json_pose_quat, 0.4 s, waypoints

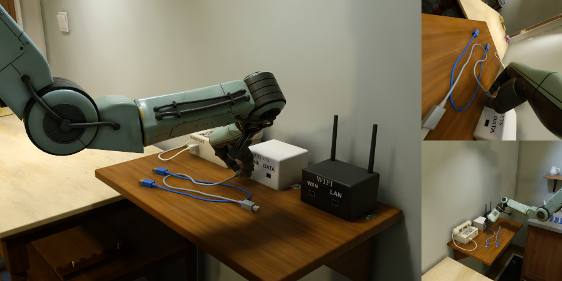R 697 -94 40, 50 0 -86, 7 100 4, 2, tips 21 42 148, 21 72 150, 8 54 76, -14 52 67. Camera -55 -674 424, 71 63 -32, 66 -75 -1
{"arm": {"position": [0.697, -0.094, 0.040], "rotation": [0.260, 0.039, 0.965, 0.012], "gripper": 0.002, "thumb": [0.021, 0.042, 0.148], "index": [0.021, 0.072, 0.150], "middle": [0.008, 0.054, 0.076], "ring": [-0.014, 0.052, 0.067]}}

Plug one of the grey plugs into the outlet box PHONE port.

{"arm": {"position": [0.703, -0.094, 0.043], "rotation": [0.243, 0.030, 0.969, 0.010], "gripper": 0.000, "thumb": [0.023, 0.049, 0.146], "index": [0.022, 0.066, 0.148]}}
